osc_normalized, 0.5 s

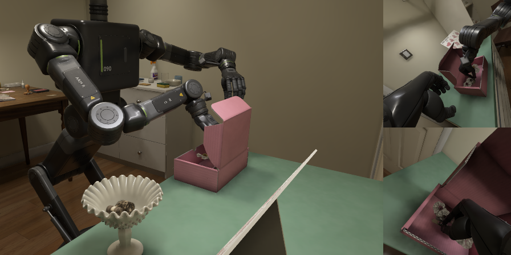R 470 48 834, -6 0 -100, 100 -2 -6, 0, tips 16 39 125, 17 55 126, 6 45 64, -10 43 57, -22 42 51. L 437 234 981, 19 -24 -95, -60 74 -31, 40, tips 15 -19 124, 21 -75 125, 4 -74 125, -12 -75 122, -28 -77 109. Base. Camera 883 -808 1209, -48 83 -29, 86 51 3

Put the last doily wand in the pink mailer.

[0.001, 0.003, -0.178, 0.009, 0.028, -0.002, 1.00, -0.007, -0.042, 0.018, -0.010, 0.037, 0.018, 0.000, -0.006, 0.011, 0.001, -0.007, 0.014, 0.004, -0.006, 0.013, 0.000, 0.000, 0.000, 0.000, 0.000, 0.000, 0.16, 0.000, 0.000, 0.000, 0.000, 0.000, 0.000, 0.000, 0.000, 0.000, 0.000, 0.000, 0.000, 0.000, 0.000, 0.000, 0.000, 0.000, 0.000]
